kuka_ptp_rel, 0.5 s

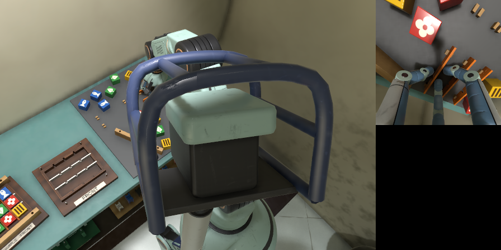R joints 14 39 93 3 41 -17, 515 -135 29, 1 0 -100, 100 2 1, 23, tips 0 -19 146, 17 10 146, -17 10 147. Torso joints 285. Base. Camera -106 386 1132, 32 -41 -85, -64 -76 12

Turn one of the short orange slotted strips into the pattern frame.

PTP_REL {A1 -0.05, A2 0.28, A3 -0.15, A4 -0.03, A5 -0.07, A6 -0.10}
GRIP(14.5)
SET_thumb({thumb_x 0.0, thumb_y 4.1, thumb_z 0.0})
SET_index({index_x -4.3, index_y -2.2, index_z 0.3})
SET_middle({middle_x 3.8, middle_y -1.8, middle_z 0.0})
